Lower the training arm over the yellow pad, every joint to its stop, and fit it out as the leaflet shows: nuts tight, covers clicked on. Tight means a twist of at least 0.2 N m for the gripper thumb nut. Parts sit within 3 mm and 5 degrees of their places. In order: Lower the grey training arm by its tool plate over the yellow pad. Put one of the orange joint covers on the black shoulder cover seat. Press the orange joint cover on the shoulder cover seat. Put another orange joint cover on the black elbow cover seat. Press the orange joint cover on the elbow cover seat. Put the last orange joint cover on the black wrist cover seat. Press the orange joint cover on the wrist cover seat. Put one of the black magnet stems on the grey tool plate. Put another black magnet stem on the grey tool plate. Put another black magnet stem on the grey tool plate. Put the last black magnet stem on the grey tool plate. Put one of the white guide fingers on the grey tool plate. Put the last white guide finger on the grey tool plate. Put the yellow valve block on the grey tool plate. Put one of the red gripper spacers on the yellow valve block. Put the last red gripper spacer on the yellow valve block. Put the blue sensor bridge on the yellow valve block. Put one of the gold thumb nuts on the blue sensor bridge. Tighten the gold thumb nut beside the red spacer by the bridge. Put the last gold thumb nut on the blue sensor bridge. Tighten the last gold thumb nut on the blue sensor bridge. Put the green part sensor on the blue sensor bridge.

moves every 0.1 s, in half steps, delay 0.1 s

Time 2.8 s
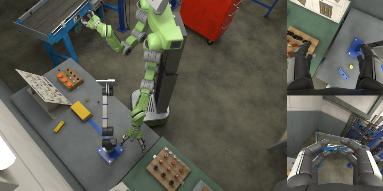C560 R408725547433513573564460565026t518479646i518521646m482521646r482479646e476784528 L497806336489587451405505530126t518574647i518426647m482426647r482574647e520782436

hold
hold
R505498508 L504496504
L505496506
Le497510492
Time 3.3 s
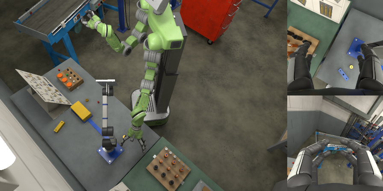C560 R409725548433513573564460565026t518479646i518521646m482521646r482479646e476784528 L497806336489587451405505530126t518574647i518426647m482426647r482574647e520782436

hold
hold
hold
B501499504
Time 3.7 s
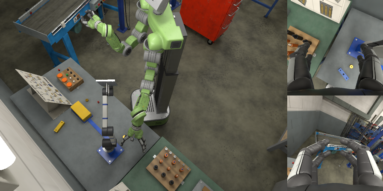C560 R409725548433513573564460565026t518479646i518521646m482521646r482479646e476784528 L497806337489587451405505530126t518574647i518426647m482426647r482574647e520783436

B502497511
B504495520
B505493528
B507492537
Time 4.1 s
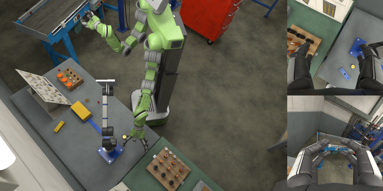C560 R407725545431513571562460567026t518479646i518521646m482521646r482479646e475784527 L502806336491587451404505527126t518574647i518426647m482426647r482574647e522783436

B509490544
B510488552
B511486558
B513485564
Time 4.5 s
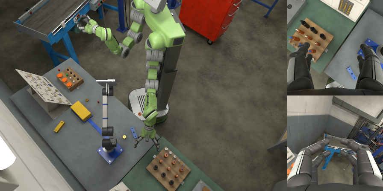C560 R401725531422513562553460575026t518479646i518521646m482521646r482479646e471784522 L523806336497587450401505515126t518574647i518426647m482426647r482574647e529783438

B514484569
B515483573
B516483577
L500498502 B516482580
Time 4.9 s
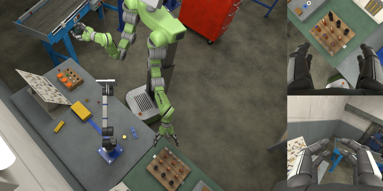C560 R396725508411513545536460584026t518479646i518521646m482521646r482479646e466784513 L554806342507587451400505494126t518574647i518426647m482426647r482574647e540783443

B516482581
B517481582
B517481582
B516481582
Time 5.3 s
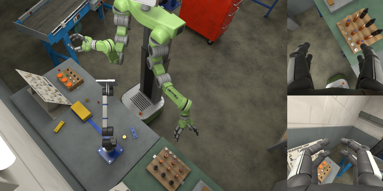C560 R396725479403513522515460590026t518479646i518521646m482521646r482479646e462784502 L590806357519587454405505470126t518574647i518426647m482426647r482574647e551783451

B516482579
B516483576
B515484572
B513485568
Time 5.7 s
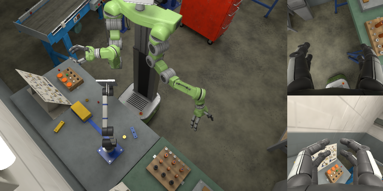C560 R401725455401513501495460592026t518479646i518521646m482521646r482479646e461784489 L616806377528587459413505451126t518574647i518426647m482426647r482574647e560783462

B512485562
B511487556
B510489549
B508490542
